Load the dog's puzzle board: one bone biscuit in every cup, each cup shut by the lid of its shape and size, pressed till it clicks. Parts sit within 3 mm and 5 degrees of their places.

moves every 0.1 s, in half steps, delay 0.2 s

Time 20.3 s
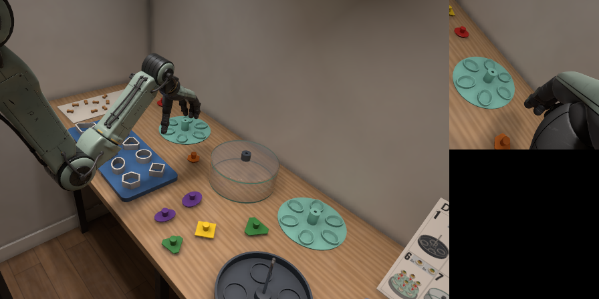C535 R473652498500600500547500588115t519487648i527625649m505626650r484626645e416643416

hold
Rm500498500
Ri497500500m500477498r500488501
Ri495500500m501448482r500451492
Ri493500499m502436455r502430465
Rm502454450r503440438
Rm502480464r504472445
Rm501495486
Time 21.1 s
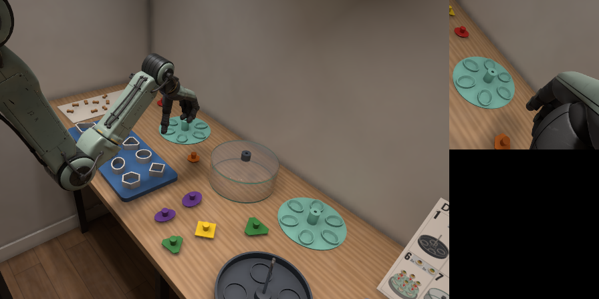C535 R474652498500600500548500588086t519487648i521622649m506563618r484563624e416643416

Rm500498492r500500491
Ri500501500m500500494
R497506495t500503501i500497500
R491516489t500507501i500494500
R483532478t500510501i500491500
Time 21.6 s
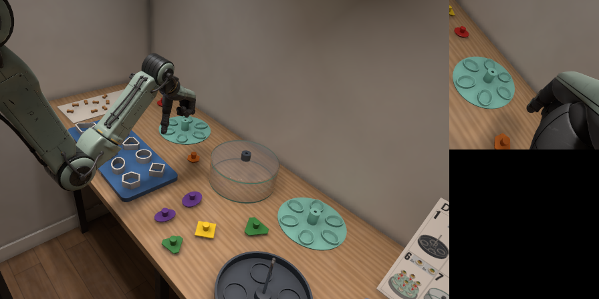C535 R473652497500600500547500588081t520487648i520621650m508553590r487548580e416643416

R475550468t500511500i500490500
R469560460t500510500i500490500
R467564457t500510500i500489500
R471558461t500511500i500489500
R475550468t500511500i500489500
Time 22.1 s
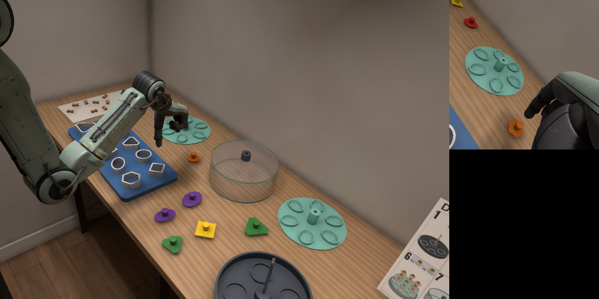C535 R467664489500600500548500588058t520502649i520606650m508553589r487548580e407646406

R482538476t500511500i500490500
R488526484t500510500i500489500
R493514492t500510500i500495500
Rt500510500i500495500
R500500500t500502499i500495499r500500499
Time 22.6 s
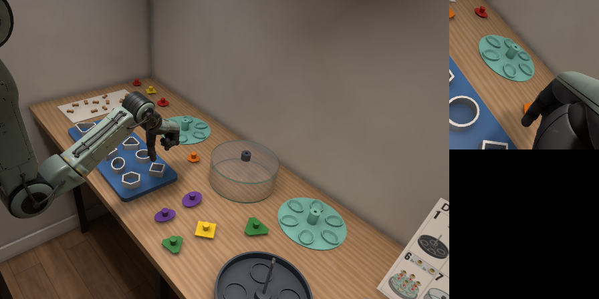C535 R462675482500600500548500588033t520518649i520589650m508553589r487548580e397648395

Rt500511498i501484497m500500497r500500497
Rt499500500i499499500m500500501r500501500
Rt500502500i499500500m500500501r500500501 B500500502
Rt500498501i499508501 B500500506
B500500512
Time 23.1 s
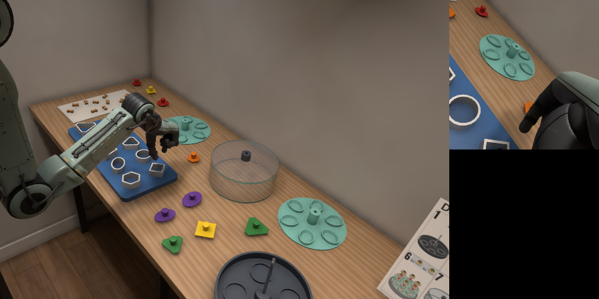C535 R462675482500600500547500588019t519528648i520580649m508553589r487548579e397648395

B500500518
B500500525
R498500501 B500500530
B500500535
B500500540
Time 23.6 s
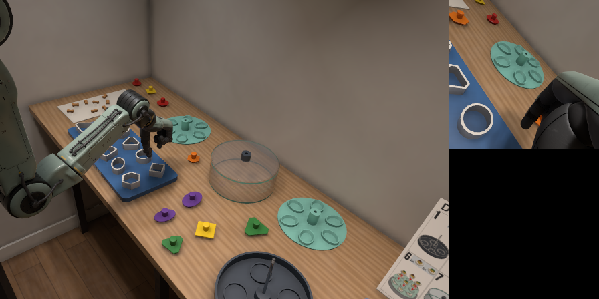C535 R455675487500600500542500591023t519527649i520586650m508553589r487548580e396648395

B500500545
R498500501 B500500550
B500500554
B500500557
B500500560
